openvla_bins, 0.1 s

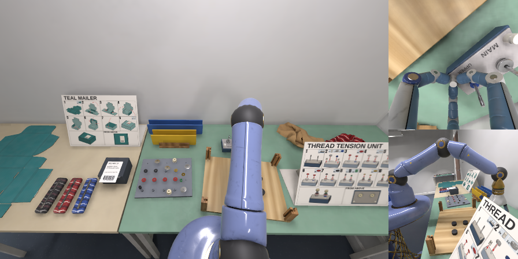R 284 95 978, 3 72 69, -28 -65 70, 14, tips 0 -15 132, 14 8 131, -12 7 132. Base. Camera 789, 0 -72 -69

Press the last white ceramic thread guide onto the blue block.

128 128 128 128 128 128 35 128 128 128 128 129 129 128 128 128 128 128 128
